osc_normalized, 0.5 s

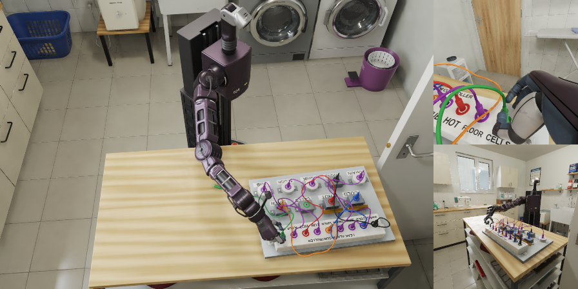R 697 -394 88, 43 56 -71, 80 -60 1, 9, tips 15 24 91, 15 55 92, 5 37 63, -8 34 55, -18 33 50. Base. Camera 984 -978 1427, -44 42 -79, 71 70 -3

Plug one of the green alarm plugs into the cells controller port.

[0.010, -0.019, -0.004, 0.000, 0.000, 0.000, 0.96, 0.004, 0.017, -0.002, 0.002, -0.060, 0.001, 0.000, 0.000, 0.000, 0.000, -0.006, 0.003, 0.000, 0.000, 0.000, 0.000, 0.001, 0.001]
